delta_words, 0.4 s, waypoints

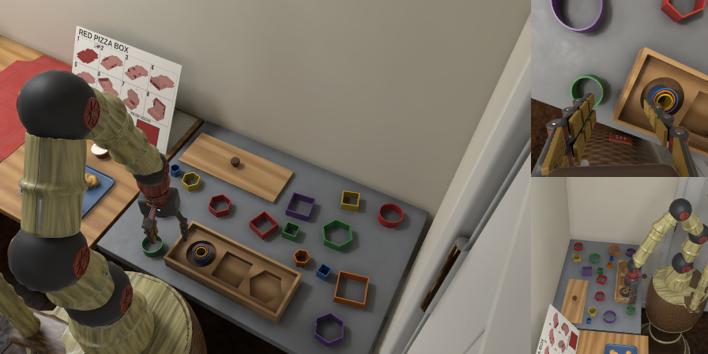R -254 1158 735, 1 100 0, 100 -1 -6, 72. Base. Camera 1253, 0 78 63, 100 0 0

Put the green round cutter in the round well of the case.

R left 49 down 13 away 10 tipnear 1 ccw 14 tipleft 1 B500500500
